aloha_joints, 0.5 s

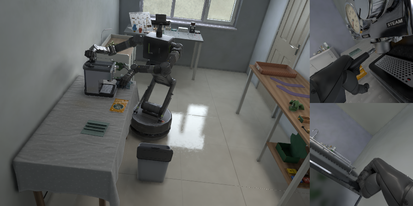R joints 32 56 -7 88 107 -29 -46, 615 -393 1038, 74 33 -59, 54 24 81, 0, tips 20 46 80, 17 50 125, 6 44 74, -10 40 66, -22 39 60. L joints 79 6 -100 88 12 -74 110, 562 -104 840, 39 -21 -89, -92 -10 -38, 11, tips 15 -14 124, 20 -41 65, 5 -40 64, -10 -38 59, -21 -38 54. Torso joints 250. Base. Camera 2199 915 1887, -79 -32 -53, -43 90 10
[1.382, 0.099, -1.748, 1.540, 0.211, -1.292, 1.927, 0.12, 0.015, -0.014, 0.124, 0.020, -0.041, 0.065, 0.005, -0.040, 0.064, -0.010, -0.038, 0.059, -0.021, -0.038, 0.054, 0.556, 0.977, -0.123, 1.542, 1.866, -0.507, -0.796, 0.00, 0.020, 0.046, 0.080, 0.017, 0.050, 0.125, 0.006, 0.044, 0.074, -0.010, 0.040, 0.066, -0.022, 0.039, 0.060, 0.250, 0.000, 0.000, 0.000]

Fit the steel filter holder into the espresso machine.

[1.383, 0.080, -1.740, 1.515, 0.221, -1.296, 1.920, 0.14, 0.015, -0.014, 0.124, 0.021, -0.044, 0.061, 0.005, -0.041, 0.063, -0.011, -0.039, 0.056, -0.020, -0.038, 0.055, 0.529, 0.939, -0.112, 1.535, 1.874, -0.500, -0.849, 0.00, 0.023, 0.033, 0.087, 0.017, 0.048, 0.125, 0.006, 0.044, 0.074, -0.010, 0.040, 0.066, -0.022, 0.039, 0.060, 0.250, 0.000, 0.000, 0.001]
